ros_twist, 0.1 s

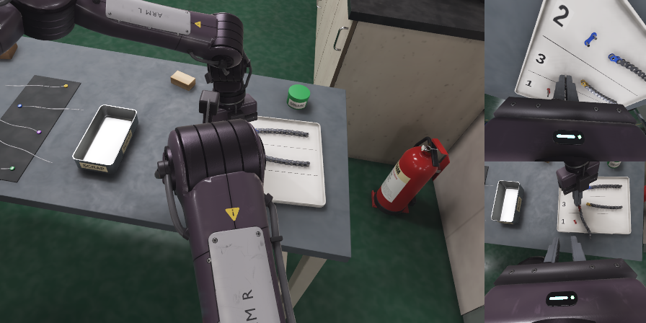R 495 126 188, 25 51 -82, 91 -42 2, 22. L 622 263 30, -1 -26 -96, 100 -7 0, 2. Camera 351 -202 688, 33 51 -80, 89 -45 8

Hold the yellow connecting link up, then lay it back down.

right_twist: {linear: {x: 0.000, y: 0.000, z: 0.000}, angular: {x: 0.00, y: 0.00, z: 0.00}}
right_gripper: {position: 0.022}
left_twist: {linear: {x: -0.013, y: 0.048, z: -0.042}, angular: {x: 0.00, y: 0.00, z: 0.00}}
left_gripper: {position: 0.000}
